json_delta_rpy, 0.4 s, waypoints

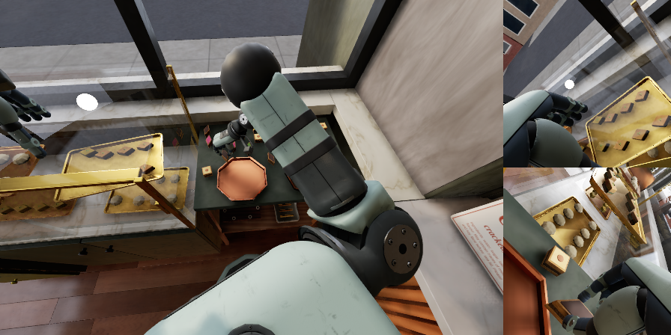R 515 -148 63, 2 -1 -100, 52 85 1, 10, tips 13 23 104, 13 55 105, 5 37 58, -9 35 51. L 471 167 393, 0 0 -100, -100 0 0, 81, tips 13 10 103, 18 -89 104, 3 -89 105, -11 -90 102. Base. Head -30 58. Camera 114 -34 616, 46 -26 -85, -50 -87 0

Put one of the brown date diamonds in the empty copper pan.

{"right": {"position": {"x": -91.3, "y": 26.9, "z": -1.6}, "rotation": {"roll": -0.4, "pitch": 0.8, "yaw": 25.3}, "grip": 0.00, "thumb": {"thumb_x": 0.1, "thumb_y": 4.2, "thumb_z": -0.8}, "index": {"index_x": 0.4, "index_y": -4.1, "index_z": -0.9}, "middle": {"middle_x": -0.1, "middle_y": 0.0, "middle_z": 0.4}, "ring": {"ring_x": 0.0, "ring_y": 0.0, "ring_z": -0.1}}, "left": {"position": {"x": 0.0, "y": 0.3, "z": -0.1}}, "base": {"forward": 0.1, "left": 0.1, "turn_left": 0.0}}
